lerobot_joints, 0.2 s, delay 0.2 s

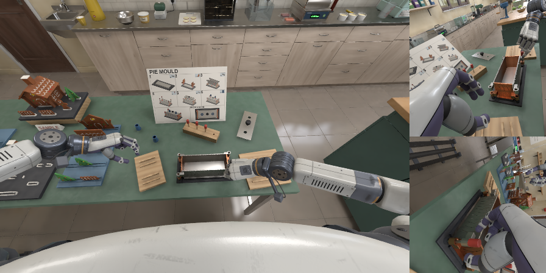R joints 26 62 -69 122 57 -28 -56, 376 -137 90, 47 10 -88, -18 98 2, 27, tips 15 18 124, 15 75 126, 7 43 73, -10 40 64, -22 39 59. L joints 39 80 -67 107 140 -39 -63, 413 261 199, -14 -45 -88, -60 75 -28, 33, tips 15 -23 124, 24 -71 125, 6 -71 125, -10 -40 66, -21 -39 60. Torso joints 884. Base. Head -3 55. Camera 122 -4 724, 57 -3 -82, -5 -100 0
{"right_j1.pos": 26.3, "right_j2.pos": 61.7, "right_j3.pos": -69.5, "right_j4.pos": 121.6, "right_j5.pos": 56.8, "right_j6.pos": -28.5, "right_j7.pos": -56.2, "right_grip.pos": 28, "right_thumb_x.pos": 15.0, "right_thumb_y.pos": 17.8, "right_thumb_z.pos": 124.4, "right_index_x.pos": 15.3, "right_index_y.pos": 75.5, "right_index_z.pos": 125.6, "right_middle_x.pos": 6.6, "right_middle_y.pos": 43.5, "right_middle_z.pos": 73.4, "right_ring_x.pos": -10.0, "right_ring_y.pos": 40.1, "right_ring_z.pos": 63.7, "right_little_x.pos": -21.7, "right_little_y.pos": 39.0, "right_little_z.pos": 58.8, "left_j1.pos": 38.7, "left_j2.pos": 80.1, "left_j3.pos": -66.9, "left_j4.pos": 107.2, "left_j5.pos": 140.4, "left_j6.pos": -39.3, "left_j7.pos": -62.5, "left_grip.pos": 34, "left_thumb_x.pos": 14.5, "left_thumb_y.pos": -22.8, "left_thumb_z.pos": 124.4, "left_index_x.pos": 23.7, "left_index_y.pos": -70.6, "left_index_z.pos": 125.4, "left_middle_x.pos": 6.5, "left_middle_y.pos": -70.6, "left_middle_z.pos": 125.2, "left_ring_x.pos": -9.8, "left_ring_y.pos": -40.1, "left_ring_z.pos": 66.0, "left_little_x.pos": -21.4, "left_little_y.pos": -39.2, "left_little_z.pos": 59.6, "t1.pos": 883.8, "forward.pos": 0.0, "left.pos": 0.0, "turn_left.pos": 0.0, "pan.pos": -2.9, "tilt.pos": 55.1}

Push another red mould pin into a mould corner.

{"right_j1.pos": 29.3, "right_j2.pos": 61.6, "right_j3.pos": -68.1, "right_j4.pos": 123.5, "right_j5.pos": 59.0, "right_j6.pos": -32.1, "right_j7.pos": -54.9, "right_grip.pos": 28, "right_thumb_x.pos": 15.2, "right_thumb_y.pos": 17.2, "right_thumb_z.pos": 124.4, "right_index_x.pos": 15.0, "right_index_y.pos": 75.8, "right_index_z.pos": 125.5, "right_middle_x.pos": 6.6, "right_middle_y.pos": 43.6, "right_middle_z.pos": 73.6, "right_ring_x.pos": -10.0, "right_ring_y.pos": 40.1, "right_ring_z.pos": 66.0, "right_little_x.pos": -21.2, "right_little_y.pos": 39.1, "right_little_z.pos": 59.5, "left_j1.pos": 38.8, "left_j2.pos": 80.1, "left_j3.pos": -66.8, "left_j4.pos": 107.0, "left_j5.pos": 140.4, "left_j6.pos": -39.4, "left_j7.pos": -62.6, "left_grip.pos": 34, "left_thumb_x.pos": 14.5, "left_thumb_y.pos": -22.9, "left_thumb_z.pos": 124.4, "left_index_x.pos": 24.2, "left_index_y.pos": -70.7, "left_index_z.pos": 125.1, "left_middle_x.pos": 6.5, "left_middle_y.pos": -71.1, "left_middle_z.pos": 125.2, "left_ring_x.pos": -9.8, "left_ring_y.pos": -40.1, "left_ring_z.pos": 66.1, "left_little_x.pos": -21.1, "left_little_y.pos": -39.3, "left_little_z.pos": 59.1, "t1.pos": 883.8, "forward.pos": 0.0, "left.pos": 0.1, "turn_left.pos": 0.0, "pan.pos": -3.0, "tilt.pos": 55.0}
